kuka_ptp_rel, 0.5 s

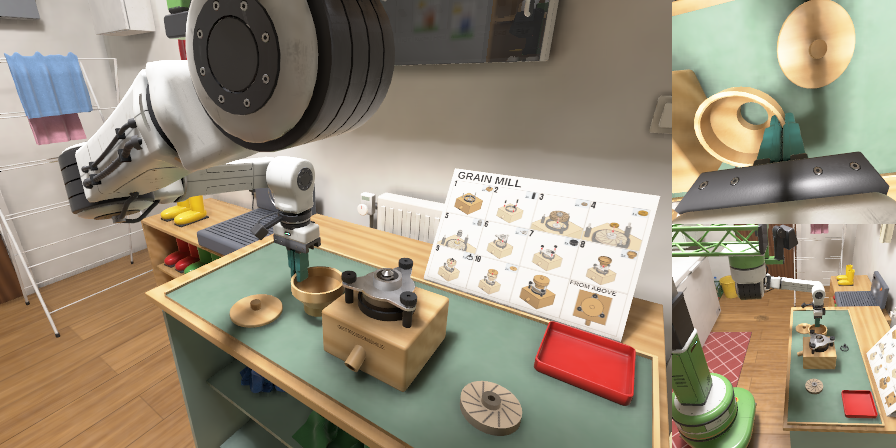R joints -97 69 100 93 -69 -80 1, 671 321 95, 0 0 -100, 0 100 0, 7. Torso joints 428. Camera 149 -194 516, 73 57 -38, 61 -79 -3

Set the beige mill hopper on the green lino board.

PTP_REL {A1 0.20, A2 -1.40, A3 0.81, A4 -1.61, A5 1.22, A6 1.22, A7 0.78}
GRIP(0.1)
